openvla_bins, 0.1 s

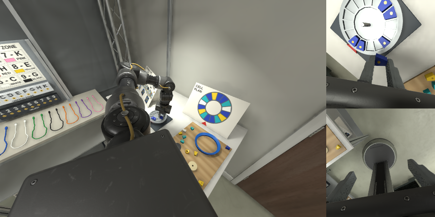R 268 336 205, 0 75 66, 39 61 -69, 110. L -11 63 852, -15 71 69, 95 29 -10, 24. Base. Head 67 41. Camera 719, 0 -75 -66

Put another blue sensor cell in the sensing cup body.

128 128 128 128 128 128 255 114 116 139 127 131 134 40 128 128 128 128 128
